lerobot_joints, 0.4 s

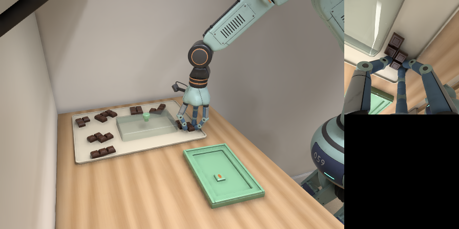R joints 21 30 99 7 42 146, 469 -179 20, 4 1 -100, -99 -15 -4, 21, tips 0 -32 148, 10 5 147, -10 5 147. Torso joints 244. Base. Camera 727 559 484, -21 -85 -48, -97 23 2
{"j1.pos": 20.7, "j2.pos": 29.6, "j3.pos": 98.7, "j4.pos": 6.9, "j5.pos": 41.5, "j6.pos": 145.6, "grip.pos": 14, "thumb_x.pos": 0.0, "thumb_y.pos": -32.3, "thumb_z.pos": 148.1, "index_x.pos": 9.8, "index_y.pos": 5.5, "index_z.pos": 146.9, "middle_x.pos": -9.8, "middle_y.pos": 5.5, "middle_z.pos": 147.2, "t1.pos": 244.0, "forward.pos": 0.0, "left.pos": 0.0, "turn_left.pos": 0.0}

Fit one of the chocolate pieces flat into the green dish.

{"j1.pos": 20.7, "j2.pos": 29.6, "j3.pos": 98.6, "j4.pos": 6.8, "j5.pos": 41.6, "j6.pos": 145.6, "grip.pos": 18, "thumb_x.pos": 0.0, "thumb_y.pos": -38.8, "thumb_z.pos": 149.0, "index_x.pos": 10.2, "index_y.pos": 5.3, "index_z.pos": 146.8, "middle_x.pos": -9.4, "middle_y.pos": 5.7, "middle_z.pos": 146.5, "t1.pos": 244.0, "forward.pos": 0.0, "left.pos": 0.0, "turn_left.pos": 0.0}
